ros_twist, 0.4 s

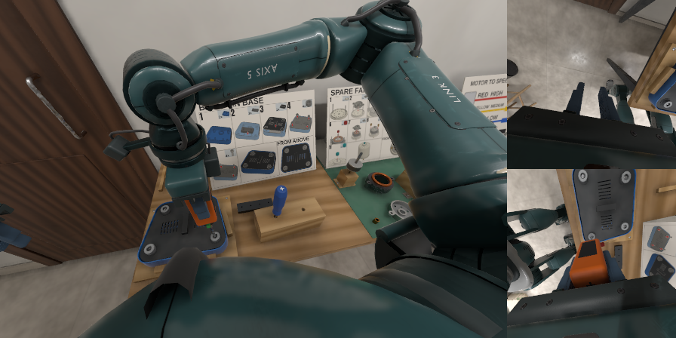R 309 6 225, 0 1 -100, 100 -6 0, 42. L 398 402 145, 0 1 -100, -12 -99 -1, 27. Base. Head -19 46. Camera 105 -27 501, 66 -23 -72, -33 -94 0

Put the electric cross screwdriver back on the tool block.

right_twist: {linear: {x: 0.003, y: -0.010, z: 0.065}, angular: {x: 0.01, y: 0.00, z: 0.10}}
right_gripper: {position: 0.031}
left_twist: {linear: {x: 0.000, y: 0.000, z: 0.000}, angular: {x: 0.00, y: 0.00, z: 0.00}}
left_gripper: {position: 0.027}
cmd_vel: {linear: {x: 0.000, y: 0.000}, angular: {z: 0.000}}
head: {pan: 0.00, tilt: 0.00}
